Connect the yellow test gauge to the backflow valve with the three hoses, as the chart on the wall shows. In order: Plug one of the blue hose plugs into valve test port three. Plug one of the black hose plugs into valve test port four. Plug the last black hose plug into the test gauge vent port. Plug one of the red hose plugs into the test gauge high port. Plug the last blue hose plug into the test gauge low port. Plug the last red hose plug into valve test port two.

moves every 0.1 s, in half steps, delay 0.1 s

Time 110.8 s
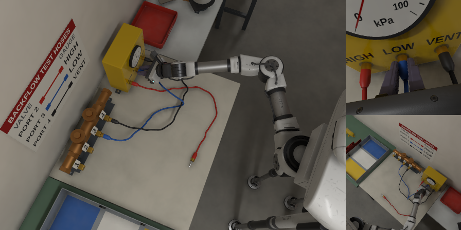C569 R468806424425558531539500592016e600756396

R487502508e492500499
R497502503
R499502502
R503502499
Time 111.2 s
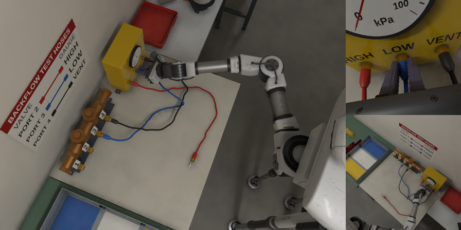C569 R468806424424557532539500592016e600755396

hold
hold
R503500499500500500520
hold
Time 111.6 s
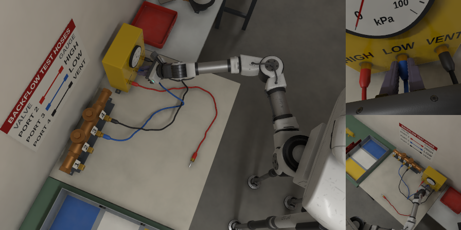C569 R468806424424557532539500592016e601756396

hold
R502500501
R503496499500498500500
R519476485500490500500
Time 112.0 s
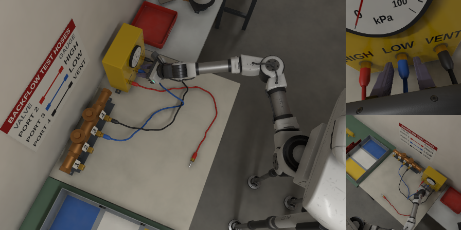C569 R469806424424557532538500592036e601755396

R537452470500482500500
R552442450500472500500
R558448431500466500524
R559462420501464498500
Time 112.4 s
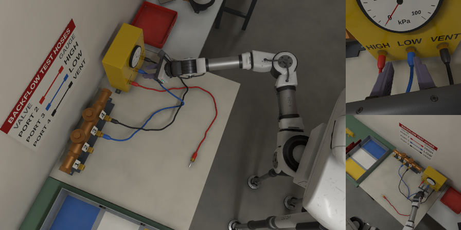C569 R479795414420557517521500598036e614744395

R557474413499462497500
R557482409499462497500
R555490407500460500500
R556494405500460500500
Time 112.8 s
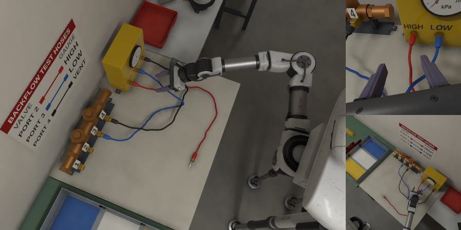C569 R491791395419558495493499600060e628746394

R556496405499462497500
R556500405499462497500
R556504405501460498500
R558506405501460498500
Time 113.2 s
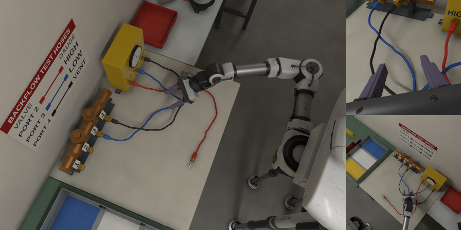C569 R503791374424559473466499594060e638757392

R558508405501460498500
R560510406501462498500
R560512406499462497500
R557516407499460497500
